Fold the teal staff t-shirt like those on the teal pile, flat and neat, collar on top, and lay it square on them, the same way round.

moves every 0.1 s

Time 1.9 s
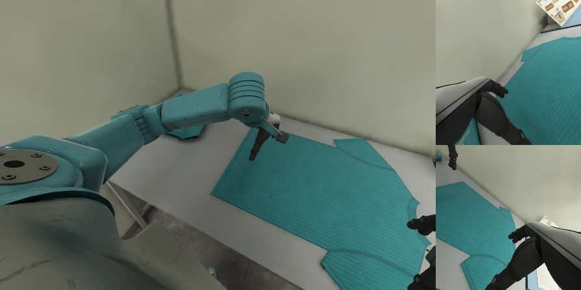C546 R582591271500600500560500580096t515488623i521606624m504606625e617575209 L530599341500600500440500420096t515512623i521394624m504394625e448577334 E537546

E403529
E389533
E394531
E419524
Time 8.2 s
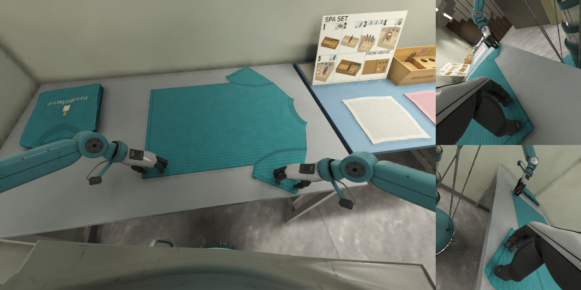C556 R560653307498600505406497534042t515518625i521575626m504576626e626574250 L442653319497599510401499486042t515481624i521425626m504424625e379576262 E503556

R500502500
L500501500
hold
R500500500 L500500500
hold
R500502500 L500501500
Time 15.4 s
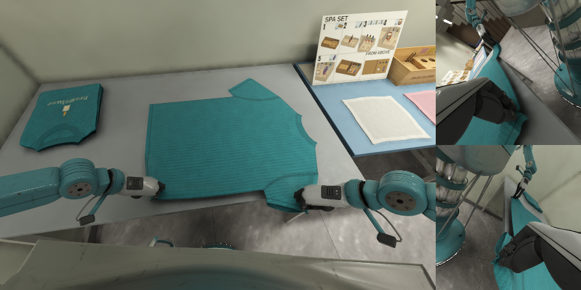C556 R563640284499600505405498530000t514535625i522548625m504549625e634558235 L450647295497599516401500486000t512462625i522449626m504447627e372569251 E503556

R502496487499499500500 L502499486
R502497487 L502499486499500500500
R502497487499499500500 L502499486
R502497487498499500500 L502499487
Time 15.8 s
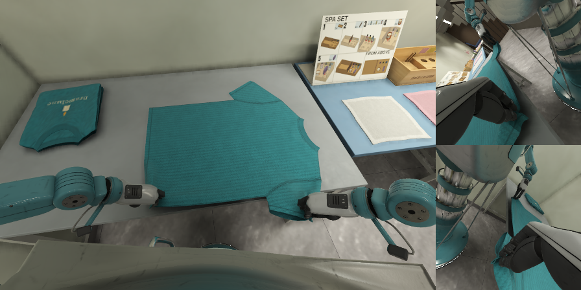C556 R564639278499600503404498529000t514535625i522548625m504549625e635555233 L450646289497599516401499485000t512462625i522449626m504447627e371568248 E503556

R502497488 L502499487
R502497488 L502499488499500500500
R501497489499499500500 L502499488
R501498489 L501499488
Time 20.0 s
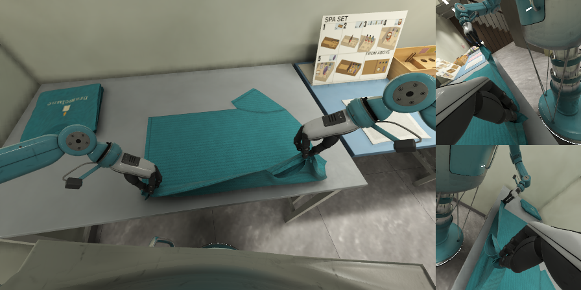C556 R559609311501600495401501517000t514535625i522548625m504549625e627563257 L450635295503597476401500486000t512462625i522449626m504447627e375570258 E503556

R495502528499498500500 L498501513494500499500
R496504528 L498502512495500499500
R496506527500498499500 L498502512495500499500e507504512
R496507526 L498502512494500499500
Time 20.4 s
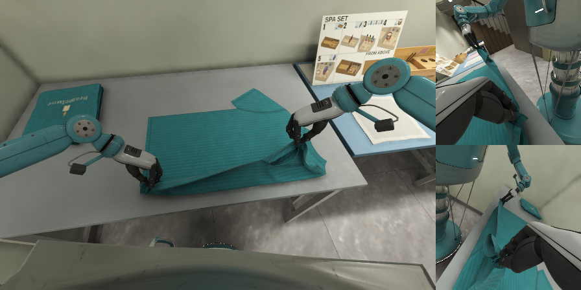C556 R557611324501600493401502514000t514535625i522548625m504549625e621567267 L449635301505594467401500486000t512462625i522449626m504447627e378573263 E503556

R496508526500499500500 L499503512494500500500
R497509525499499500500 L499504512495500500500
R497511524499498500500 L499505511495500500500
R496512523 L499505511495500499500
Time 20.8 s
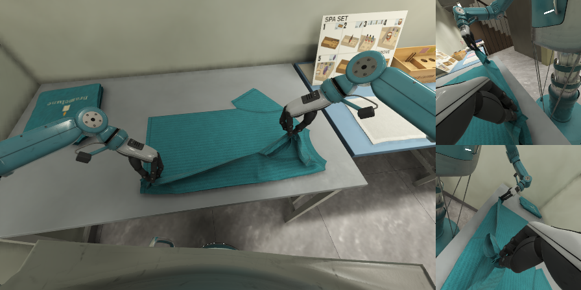C556 R556614333501600492401502512000t514535625i522548625m504549625e613569275 L449636305505592460401500486000t512462625i522449626m504447627e382576268 E503556

R496513522500499500500 L499505510495500499500
R497513521500499500500 L498505510496500500500
R498514519e483500515 L499505509496500500500
R498514518500499499500 L499505509496500499500
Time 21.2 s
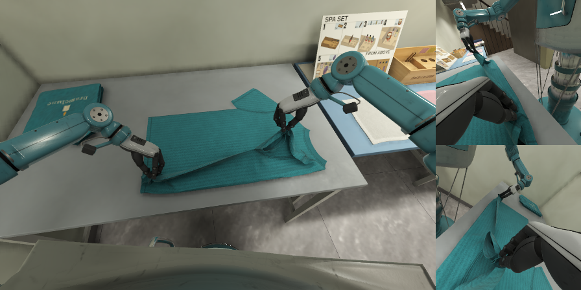C556 R554621343501600491401502510000t514535625i522548625m504549625e605571282 L448639309507588453401500486000t512462625i522449626m504447627e386578272 E503556

R498515516500498500500 L499506508495500499500
R497515515 L499506507496500500500
R498514514500499500500 L499506506496500500500
R498514513 L499506506496500500500
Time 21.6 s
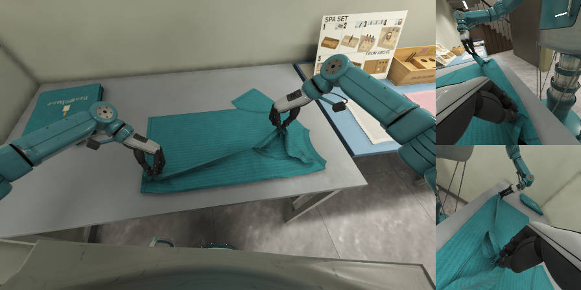C556 R553627349501600491400502508000t514535625i522548625m504549625e597571287 L448641312507585448401500486000t512462625i522449626m504447627e390581275 E503556

R498514511500499499500 L500506506497500499500
R498513510 L499505505497500500500
R499512509500499500500 L499505504497500500500
R499511507 L500504504498500500500
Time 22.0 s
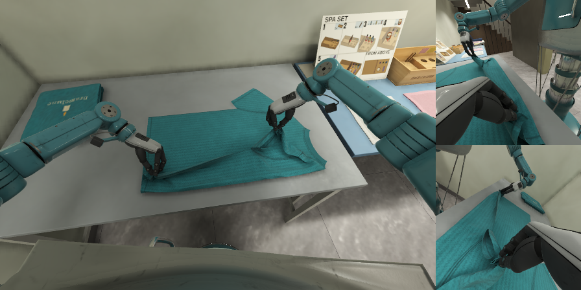C556 R552632353501600490400502507000t514535625i522548625m504549625e589572291 L447643313508583444401500486000t512462625i522450626m504447627e394582278 E503556

R500507504 L500503503499500500500
L500501501
R500500500
hold
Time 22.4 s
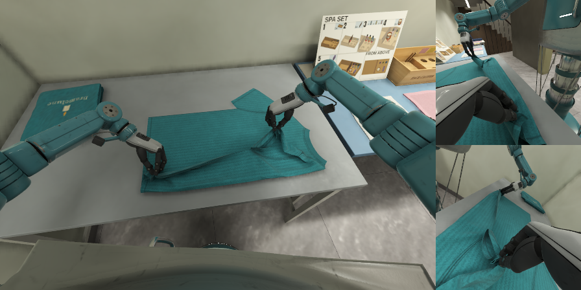C556 R552634354501600490400502507000t514535625i522548625m504549625e586572293 L448644314508582444401500486000t512462625i522450626m504447627e396583279 E503556

R500500500
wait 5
R500499500 L500499500
Re503502501 Le497502500
R500499500e506505501 Le495504500
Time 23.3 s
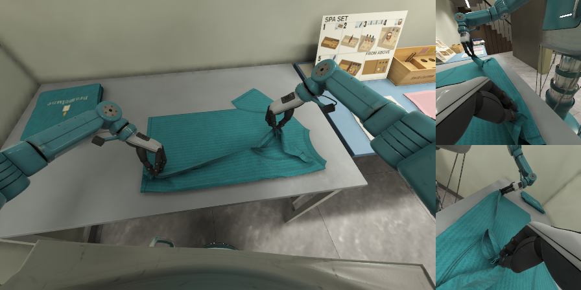C556 R552633354501600490400502507000t514535625i522548625m504549625e587572292 L448643314508582444401500486000t512462625i522450626m504447627e395582279 E503556

Re509509500 Le493507500
Re511510501 Le492508500
R500499500e512512501 L500499500e491510500
Re512514502 Le490511500
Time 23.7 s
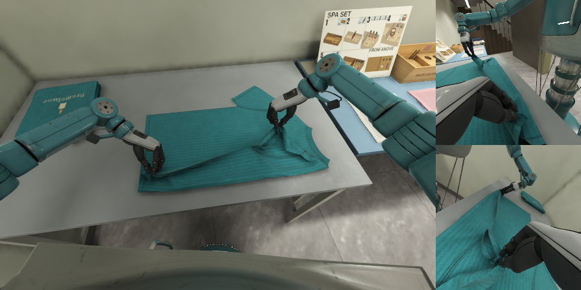C556 R552627352502600490400502507000t514535625i522548625m504549625e591570291 L447638312508582444401500486000t512462625i522450626m504447627e392580277 E503556

Re512515502 Le490512501
R500499500e511515502 Le490512501
Re510514503 L500499500e491512500
Re509513503 Le492512501
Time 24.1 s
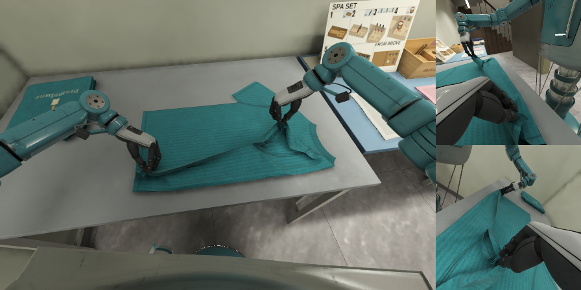C556 R552619349502600490400502507000t514535625i522548625m504549625e596568288 L447629309508582444401500486000t512462625i522450626m504447627e388577274 E503556

Re509513503 Le492512502
Re508514504 L500500500e492512502
Re508514504 Le492513502
R500500500e508514505 Le493513502
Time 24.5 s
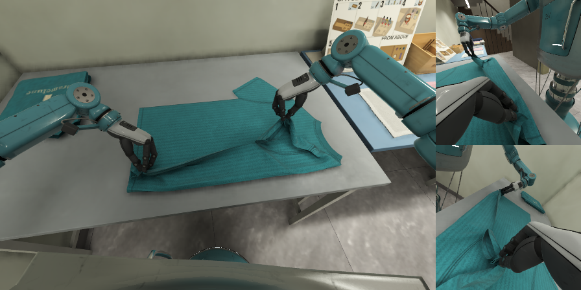C556 R552610346502600490400502507000t514535625i522548625m504549625e599565286 L447621306508582444401500486000t512462625i522450626m504447627e384573272 E503556

R500500500e507513505 L500501500e493513502
R500501500499500500500e505511504 Le495510502
Re502507503
hold
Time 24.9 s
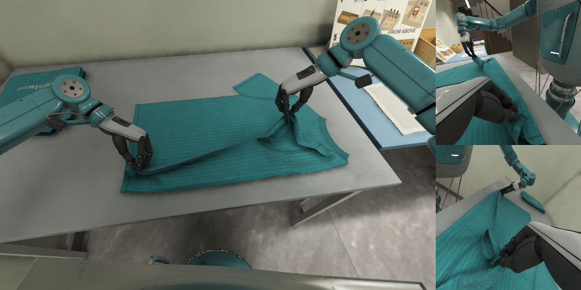C556 R552604343502599490400502507000t514535625i522548625m504549625e602563285 L447614304508582444401500486000t512462625i522450626m504447627e382571270 E503556

hold
hold
hold
hold
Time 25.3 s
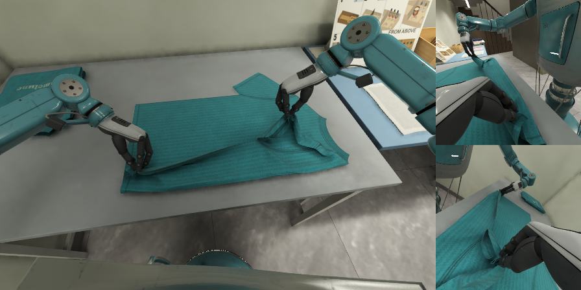C556 R552603343502599490400502507000t514535625i522548625m504549625e602563285 L447614303508582444401500486000t512462625i522450626m504447627e382571270 E503556

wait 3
R501501499 B501500501
R502500497 L501500500500501500500 B502499504
R504500495500501500500 L502501499 B503497507
R506500492500502500500 L503501499500502500500 B504496509
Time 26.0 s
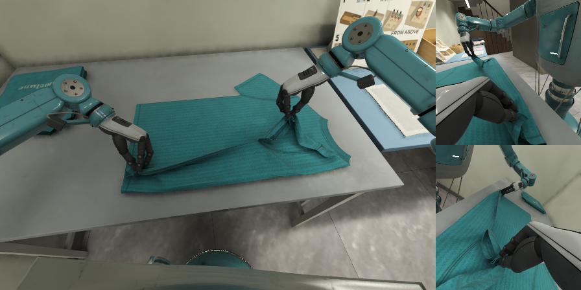C556 R553603342502599490400502507000t514535625i522548625m504549625e603563284 L447614303507582444401500487000t512462625i522450626m504447627e383571270 E503556

R507501489500503500500 L504500499500503500500 B506495512
R508501487500503500500 L504500499500503500500 B507494515
R509500486500504500500 L504500499500503500500 B508494517
R509500484500504500500 L505500498500504500500 B509493519
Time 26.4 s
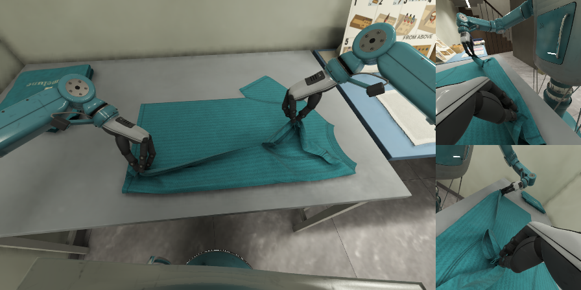C556 R556604337501599490401502512000t514535625i522548625m504549625e609565279 L449614303505582443400500491000t512462625i522450626m504447627e384572271 E503556

R509500482500504500500 L506500498500505500500 B510492520
R510501481499504501500 L506500498500505500500 B510492521
R511500481499504501500 L506500498500504500500 B510492522
R510500480500505500500 L506500497500504500500 B510492523
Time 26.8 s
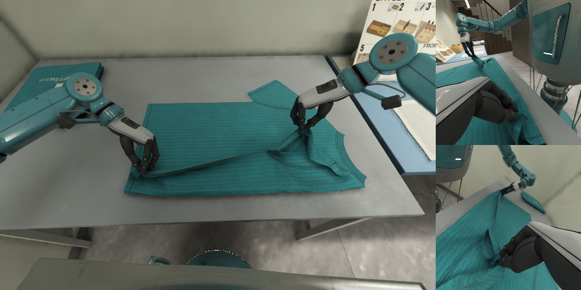C556 R560604329500599489402502518000t514535625i522548625m504549625e617565271 L451614302501582443400500498000t512462625i522450626m504447627e386573274 E503556

R510500480500505500500 L506500497500505500500 B511492523
R510500480500504500500 L506500497500505500500 B511492522
R508500481500504500500 L505500498500504500500 B510492521
R507500482500504500500 L505500498500504500500 B509492520
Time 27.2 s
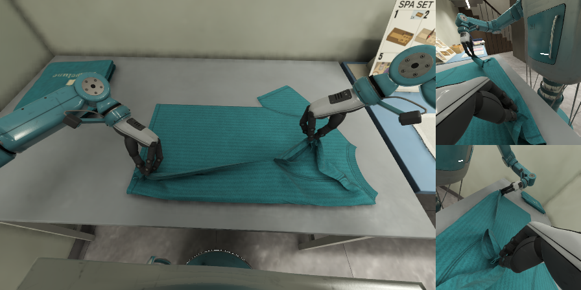C556 R564604321500600490403502525000t514535625i522548625m504549625e623564261 L453614301498582443400500504000t512462625i522450626m504447627e388574275 E503556

R507500483499504500500 L505500497500504500500 B508493518
R506500486499503500500 L504500498499503500500 B507494516
R504500487500502500500 L503500498499503500500 B507495513
R503500490500502500500 L502500498500502500500 B506496511
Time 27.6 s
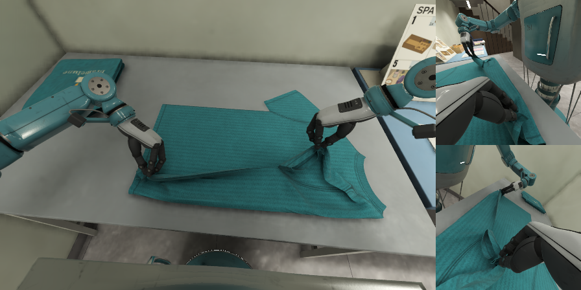C556 R566604314499599490404502529000t514535625i522548625m504549625e628562255 L455614300495582443400500509000t512462625i522450626m504447627e390574277 E503556

R503500493 L502500499500502500500 B504497508
R502500495500501500500 B502498506
L501500499
R500500499
